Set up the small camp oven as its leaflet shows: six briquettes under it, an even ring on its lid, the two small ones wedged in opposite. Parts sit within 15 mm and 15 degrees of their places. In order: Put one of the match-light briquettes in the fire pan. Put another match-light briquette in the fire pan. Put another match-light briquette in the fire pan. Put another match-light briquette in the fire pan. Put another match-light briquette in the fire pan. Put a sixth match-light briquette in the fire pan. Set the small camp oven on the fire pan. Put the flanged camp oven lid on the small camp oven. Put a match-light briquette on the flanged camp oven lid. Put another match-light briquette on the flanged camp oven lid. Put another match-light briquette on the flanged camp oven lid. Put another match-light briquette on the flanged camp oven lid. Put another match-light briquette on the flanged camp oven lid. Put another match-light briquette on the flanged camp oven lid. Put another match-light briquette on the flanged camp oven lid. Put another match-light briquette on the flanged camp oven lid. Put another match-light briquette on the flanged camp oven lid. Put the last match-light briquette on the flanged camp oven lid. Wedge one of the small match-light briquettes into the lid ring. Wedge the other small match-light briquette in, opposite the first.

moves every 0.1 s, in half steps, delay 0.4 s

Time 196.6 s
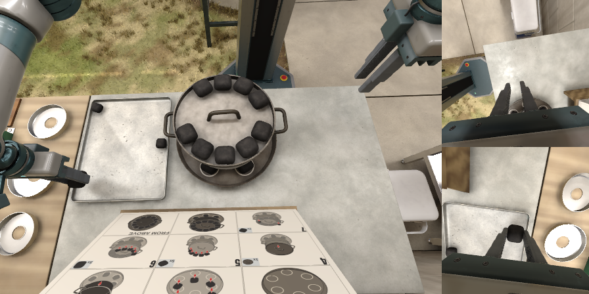C570 R395640278500600500400500499043e408566361 L577603325500600500502500400027e657551347

R634418582501526498500
R636420582504526497500
R636420582504526497500e498466508
R637424583503526499500e504464500
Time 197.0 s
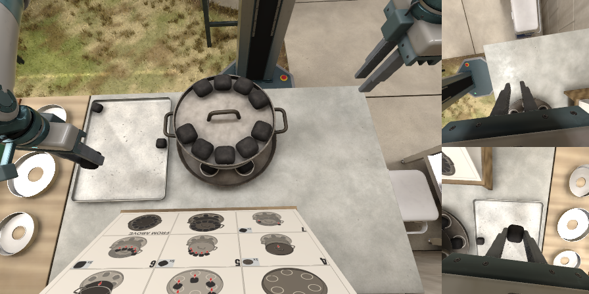C570 R413626288499600499400499510043e400558372 L577603325500600500502500400027e657551347

R639430584501526498500e511464492
R643446586501526498500e518470482
R646462588501524498500e525474472
R646488588503520499500e528480465
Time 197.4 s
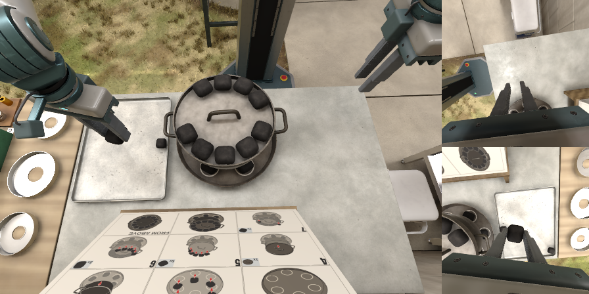C570 R434613300499600499403499524043e396553377 L577603325500600500502500400027e657551347

R641514585504516497500e534486459
R608542566e527502464
R567564544e519522471
R533566523
